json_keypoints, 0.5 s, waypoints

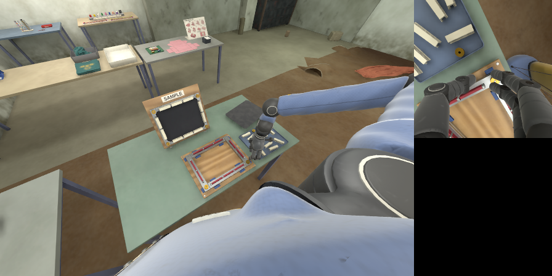R 439 -491 90, -2 1 -100, -91 42 2, 29, tips 0 -27 177, 15 26 178, -15 25 178. Base. Camera 123 -39 872, 56 -23 -80, -39 -92 0
{"arm": {"points": [442.1, -491.8, 210.1, 461.7, -501.3, 89.5, 416.9, -480.5, 90.7], "thumb": [0.0, -26.5, 176.7], "index": [15.2, 25.6, 177.7], "middle": [-15.2, 25.2, 178.1]}, "base": [0.0, 0.0, 0.000]}

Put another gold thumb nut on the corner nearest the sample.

{"arm": {"points": [456.3, -521.4, 209.9, 464.0, -541.6, 89.2, 445.3, -495.0, 90.7], "thumb": [0.0, -27.5, 176.7], "index": [15.2, 24.8, 177.6], "middle": [-15.2, 25.4, 178.0]}}
